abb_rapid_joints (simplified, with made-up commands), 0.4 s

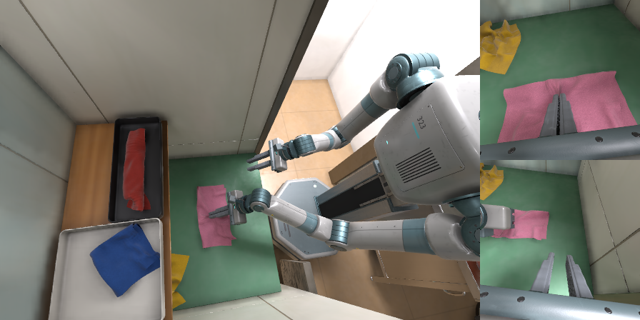R joints -4 4 -22 131 -16 -88 22, 514 -156 911, 66 -6 -75, -9 -100 0, 26. L joints 17 -6 -27 86 -17 -67 30, 695 24 822, 66 0 -75, 0 -100 0, 2. Torso joints 848. Base. Camera 723 210 1850, -16 -38 -91, -98 14 12
T_ROB_R: MoveAbsJ [-3.5,3.5,-21.6,130.8,-16.0,-88.4,22.4], v10, fine, tool0;
T_ROB_R: g_MoveTo 25.6;
T_ROB_L: MoveAbsJ [17.5,-5.8,-27.0,85.8,-16.8,-66.9,29.8], v10, fine, tool0;
T_ROB_L: g_MoveTo 1.9;
Set_torso [848.4];
Set_base [0.0,0.0,0.0];

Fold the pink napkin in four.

T_ROB_L: MoveAbsJ [18.5,-6.3,-26.6,90.5,-16.1,-72.4,27.8], v100, fine, tool0;
T_ROB_L: g_MoveTo 3.3;
Set_base [0.1,-0.1,0.0];
